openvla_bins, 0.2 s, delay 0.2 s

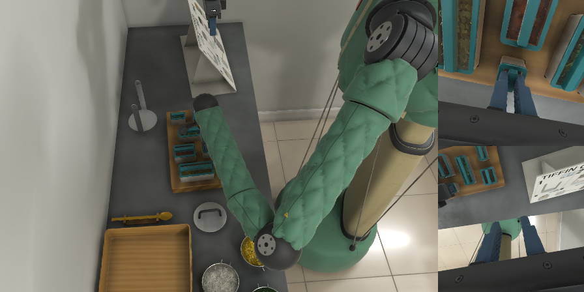R -23 -393 1300, 1 59 81, -14 -80 58, 30. L -41 -2 1407, 1 59 81, -14 -80 58, 11. Base. Camera 2017, -1 -59 -81

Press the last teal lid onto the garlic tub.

128 128 128 128 128 128 69 128 130 131 128 128 128 0 128 128 128
